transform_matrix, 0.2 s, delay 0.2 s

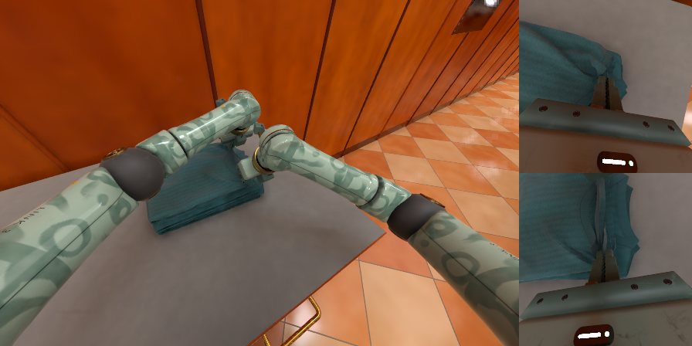R 594 34 838, 46 36 -81, 53 -84 -8, 3. L 746 107 839, 42 31 -85, 53 -85 -5, 3. Base. Head 0 45. Camera 220 0 1218, 71 0 -71, 0 -100 0
right matrix: 0.713 0.534 0.455 0.594 0.399 -0.842 0.363 0.034 0.577 -0.077 -0.813 0.838; gripper: 0.003
left matrix: 0.739 0.525 0.422 0.746 0.429 -0.850 0.307 0.107 0.520 -0.046 -0.853 0.839; gripper: 0.003
base: 0.000 0.000 0.000
head: 0.002 0.787

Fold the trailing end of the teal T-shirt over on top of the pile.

right matrix: 0.715 0.530 0.457 0.594 0.399 -0.845 0.356 0.034 0.575 -0.072 -0.815 0.837; gripper: 0.013
left matrix: 0.739 0.518 0.431 0.746 0.427 -0.855 0.296 0.106 0.522 -0.035 -0.852 0.837; gripper: 0.013
